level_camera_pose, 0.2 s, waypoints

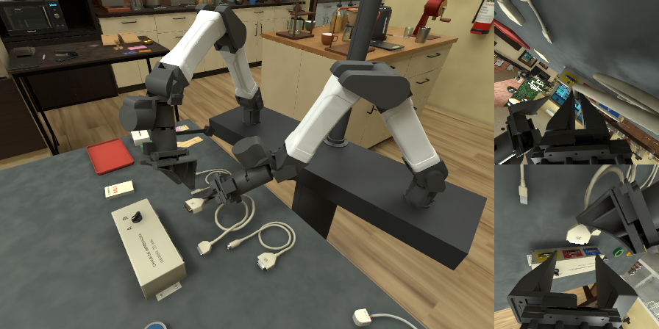R -151 452 521, 6 90 -44, 63 -37 -68, 70. L -98 518 526, -87 48 -10, 42 63 -65, 9. Camera 582, 1 60 80, 100 -2 0
R462613380506590456563463432070 L476630381413548490542563435009

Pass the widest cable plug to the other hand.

R457616382502584445590475465070 L473636375409541497536577448000
